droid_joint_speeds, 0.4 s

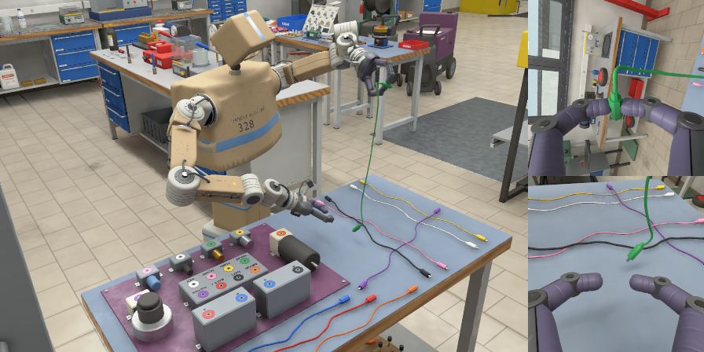R joints 55 53 -78 108 -17 -13 156, 483 -138 91, 55 66 -51, 78 -62 3, 26, tips 0 -21 130, 0 21 131. L joints 111 8 -65 70 -60 -26 127, 604 -21 505, 80 -49 -34, -42 -6 -91, 6, tips 0 12 129, 0 -11 130. Torso joints 491. Base. Camera 1101 -1352 906, -53 73 -44, 82 57 -4

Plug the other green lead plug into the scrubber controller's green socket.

[-0.03, -0.01, 0.01, -0.01, 0.02, 0.01, 0.05, 0.79, 0.000, 0.000, 0.000, 0.000, 0.000, 0.000, 0.00, 0.00, 0.00, -0.01, 0.00, 0.00, -0.01, 1.00, 0.000, 0.000, 0.000, 0.000, 0.000, 0.000, 0.000, 0.000, 0.000, 0.000]
